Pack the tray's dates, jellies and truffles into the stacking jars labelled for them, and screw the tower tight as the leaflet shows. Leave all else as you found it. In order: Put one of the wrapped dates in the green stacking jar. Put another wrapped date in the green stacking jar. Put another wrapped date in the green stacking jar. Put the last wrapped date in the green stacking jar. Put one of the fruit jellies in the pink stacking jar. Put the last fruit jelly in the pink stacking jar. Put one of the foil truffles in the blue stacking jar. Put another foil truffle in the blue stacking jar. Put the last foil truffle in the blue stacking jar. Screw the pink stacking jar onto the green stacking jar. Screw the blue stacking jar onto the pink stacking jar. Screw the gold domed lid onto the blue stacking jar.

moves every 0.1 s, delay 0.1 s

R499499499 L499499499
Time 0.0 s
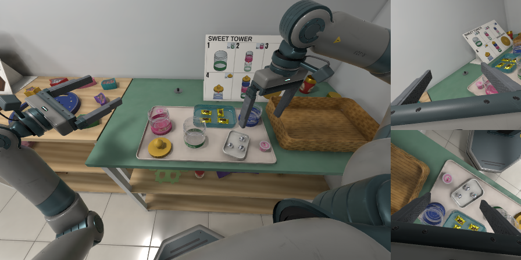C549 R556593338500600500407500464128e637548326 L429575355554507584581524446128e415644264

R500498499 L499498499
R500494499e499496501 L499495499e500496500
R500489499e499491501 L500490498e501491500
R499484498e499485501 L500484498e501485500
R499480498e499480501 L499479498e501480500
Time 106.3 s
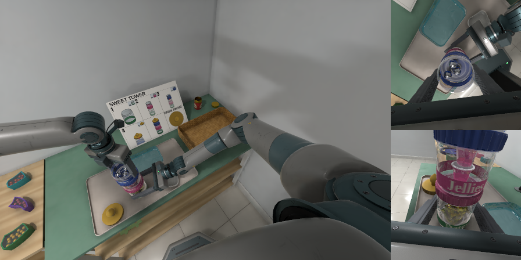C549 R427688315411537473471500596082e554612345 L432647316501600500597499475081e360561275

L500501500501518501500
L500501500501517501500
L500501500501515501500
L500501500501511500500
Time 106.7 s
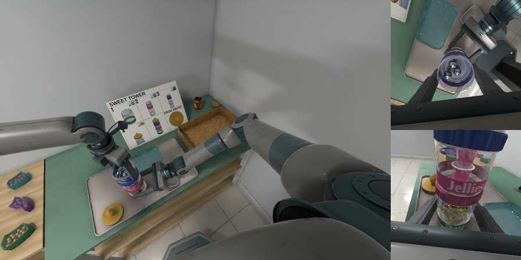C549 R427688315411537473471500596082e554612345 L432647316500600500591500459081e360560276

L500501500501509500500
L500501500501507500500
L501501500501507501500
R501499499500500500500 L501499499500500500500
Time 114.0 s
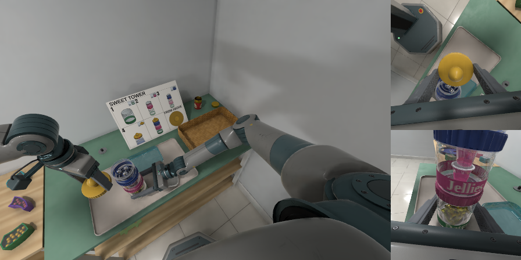C549 R427688315411537474472500596082e555613344 L419632300499600500402500517088e347562253

L520497521501457500500
L520499521501457500500
L520501521501457500500
L519503521501457499500
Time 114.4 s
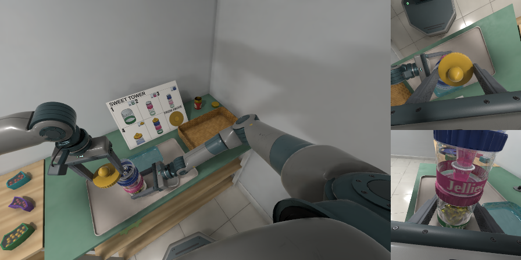C549 R427688315411537474472500596082e555613344 L426632309499600500408499460088e354564266

L518505519501461499500
L516507516501465500500
L512506512500473500500e511504515
L509505509500481500500
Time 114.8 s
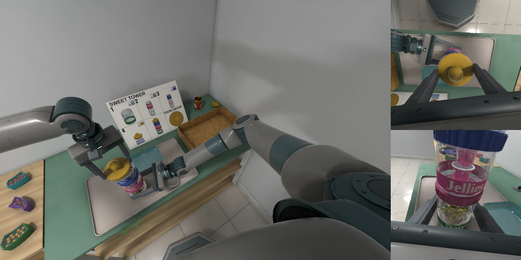C549 R427688315411537474472500596082e555613344 L431634314500600500431500428088e358566271

L505502505500490500500
hold
L501499499501499500500
hold
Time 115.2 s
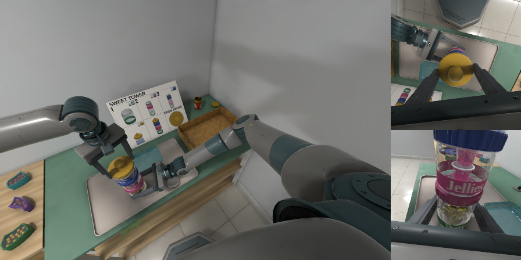C549 R427688315411537474472500596082e555613344 L433635316500600500441500419088e360567274

hold
hold
L499499500
L498499500
L498501500
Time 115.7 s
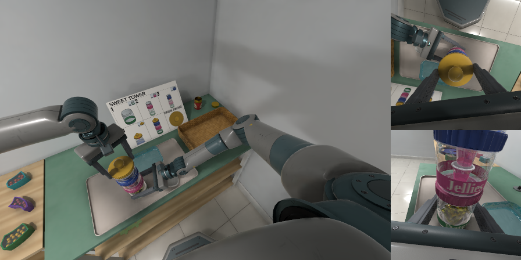C549 R427688315411537474472500596082e555613344 L432635316500600500441500419088e359567273

L499503499
L500506499
L501506499
L501506499
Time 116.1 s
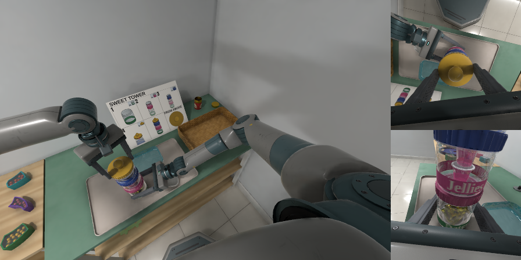C549 R427688315411537474472500596082e555613344 L431636317500600500441500419088e359568273

L501506499
hold
L501499499
hold
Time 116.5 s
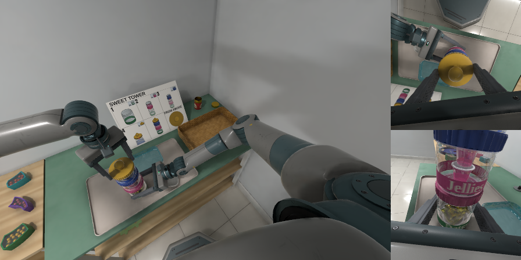C549 R427688315411537474472500596082e555613344 L432638317500600501441501419088e359569273

hold
hold
hold
hold
L500500499499511501500
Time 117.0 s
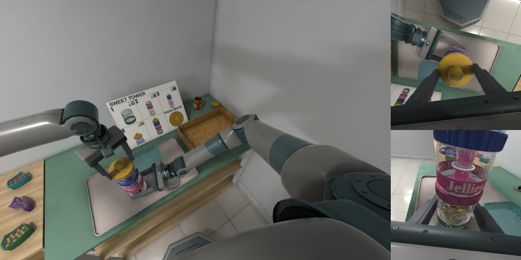C549 R427688315411537474472500596082e555613344 L432638317500600501441500419088e359569273

L500502499499524501500
L500502499499542501500
L500502498499555501500
L500502499499564501500
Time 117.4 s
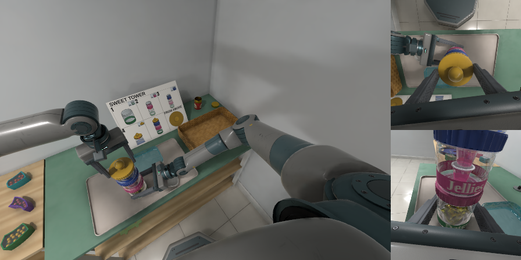C549 R427688315411537474472500596082e555614344 L432638317500600500414500450088e359568273

L500502499499568501500e501493503
L500502499499569501500
L500502499500569501500
L499502499500569501500
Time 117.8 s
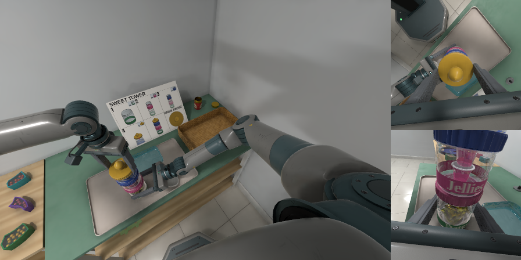C549 R427688315411537474472500596082e555614344 L432638317501600500402501518088e359566273

L499502499500569502500e502493504
L499502499500569502500
L499502499500568502500
L499502499500568502500
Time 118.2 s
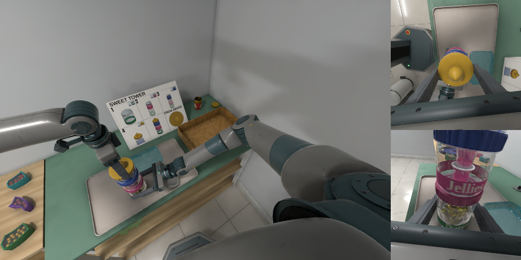C549 R427688315411537474472500596082e555614344 L432638317501600500446501584088e359564274

L499502499501569501500e501493502
L499502500501569501500
L499502500501569501500
L499502500501569501500
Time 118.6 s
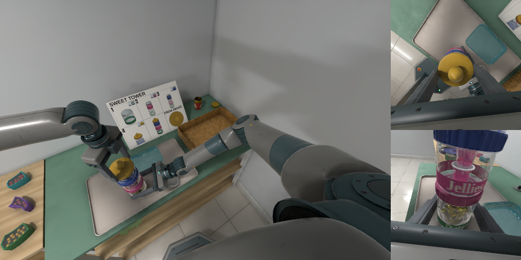C549 R427688315411537474472500596082e555613344 L432638317500600499525501597088e359562274

L500503500501569501500
L500503500501569500500e502494502
L500503500500567500500
L499502500500558500500
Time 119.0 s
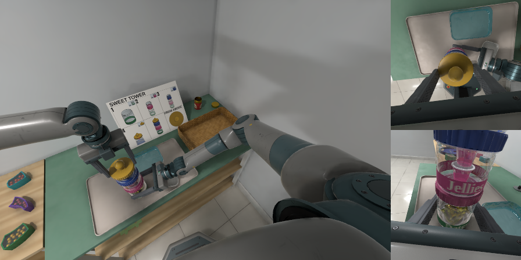C549 R427688315411537474472501596082e555614344 L432639317500600500588500548088e359560275

L500502499500547500500
L500502499500534500500
L500502499500525500500
L500502500500519500500
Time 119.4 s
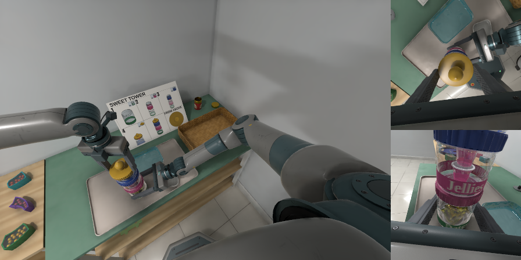C549 R427689315411537474472501596082e555614344 L432639317500600500600500493088e359558275

L500502499500517500500
L500502499500517500500
L500502499500517500500
L500502500500517500500
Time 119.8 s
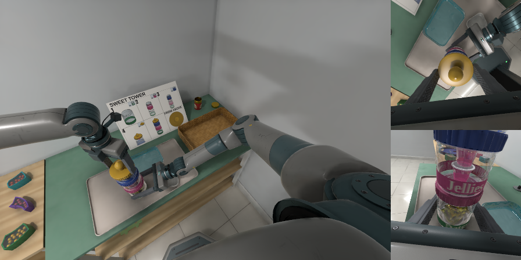C549 R427689315411537475473501596082e555614344 L432639317500600500596500473088e359558275

L500502500500517500500
L500502500500518500500
L500502499500518501500
L500502499500515501500
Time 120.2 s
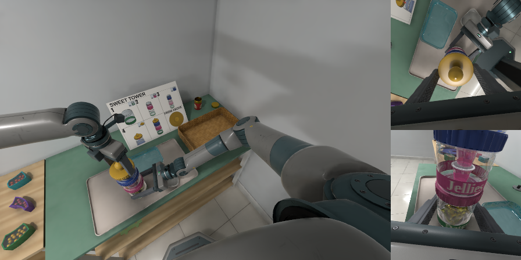C549 R427689315410537475474501596082e556615344 L432639317500600500591500458088e359558275

L501502499500512501500
L500502500500510500500
R501499499500500500500 L501499500500500500500
hold
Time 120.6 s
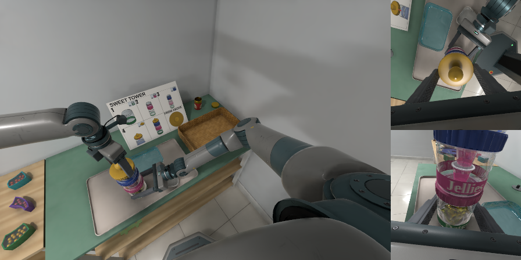C549 R427689315410537476475501597082e557616343 L431639317500600500586500449088e359558275

L501499499
hold
hold
R500499500500501500526 L501499499500499500520
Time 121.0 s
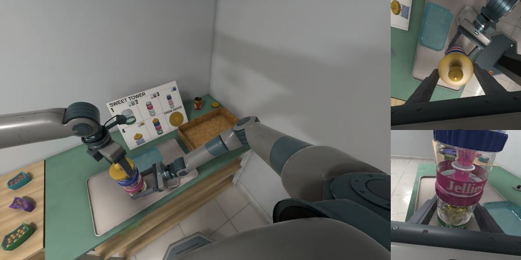C549 R427689315410537475473501596082e556615343 L432639316500600500587500450088e359558275

hold
hold
hold
R501499499
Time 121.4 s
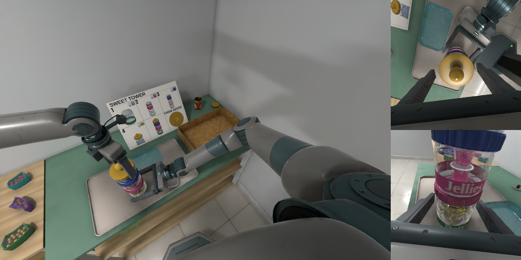C549 R427689315410537476474501597108e556615343 L432639316500600500587500451108e359558275

R510495502 L500489499
R523490506 L500475499
R537482511 L500458498
R545475512 L500448496
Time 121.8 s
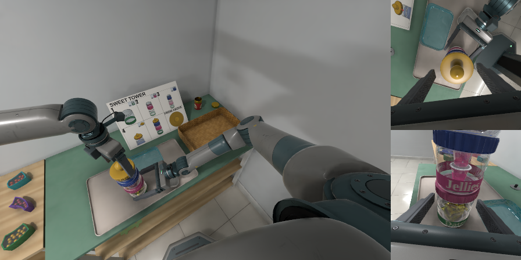C549 R431687317410537476474501597108e560614344 L432634317500600500587500451108e359556274

R547468513 L493452485
R544463512500500500520 L482464471
R538463510 L472479459e475487457
R531465508 L466489454500500500520
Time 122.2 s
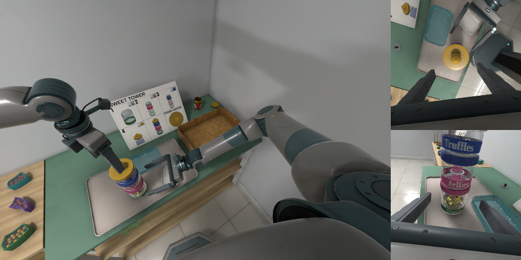C549 R448675322410538477475501597128e578602348 L426619309500600500587500451108e353546265

R523472505500499501500 L468494457
R517479504 L473496461
R511488502 L480497470
L486498478
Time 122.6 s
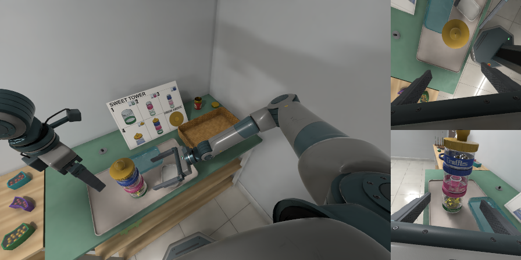C549 R455666325410537476475500597128e585593351 L416617296500600501587500451128e346545249

L492498487
hold
hold
hold
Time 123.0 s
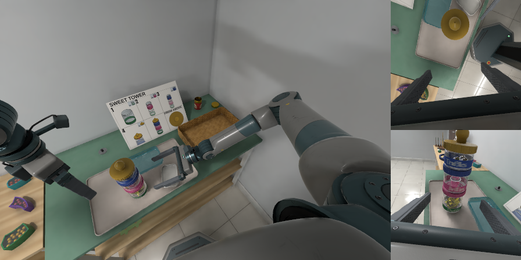C549 R455666325410537476474501597128e585592351 L414617292500600500587500451128e344546244

hold
hold
hold
hold
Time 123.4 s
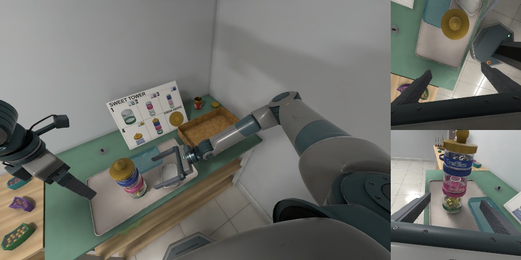C549 R455666325410537476474500597128e585592351 L414617292500600500587500451128e344546244

hold
hold
hold
hold
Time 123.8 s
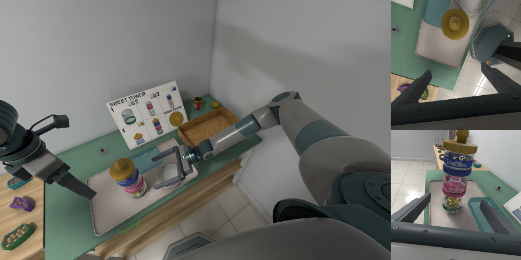C549 R455666325410537476474500597128e585592351 L414617292500600500587500451128e344546244

done
